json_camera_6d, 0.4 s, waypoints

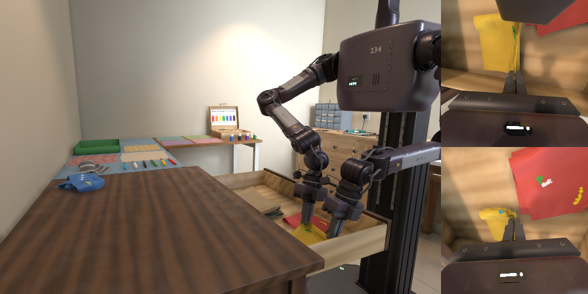R 292 250 842, -17 98 -2, 90 16 41, 2. L 336 269 740, -25 95 18, 90 16 41, 3. Base. Camera 451, 0 -99 -17
{"right": {"position": [0.292, 0.250, 0.842], "rotation": [-0.406, -0.055, 0.912, 0.897, 0.164, 0.409], "gripper": 0.002}, "left": {"position": [0.336, 0.269, 0.740], "rotation": [-0.361, -0.261, 0.895, 0.899, 0.159, 0.409], "gripper": 0.003}, "base": [0.000, 0.000, 0.000]}

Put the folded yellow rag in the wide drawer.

{"right": {"position": [0.302, 0.262, 0.848], "rotation": [-0.401, -0.055, 0.914, 0.907, 0.114, 0.405], "gripper": 0.001}, "left": {"position": [0.348, 0.281, 0.747], "rotation": [-0.366, -0.265, 0.892, 0.908, 0.107, 0.405], "gripper": 0.000}, "base": [0.000, 0.000, 0.000]}
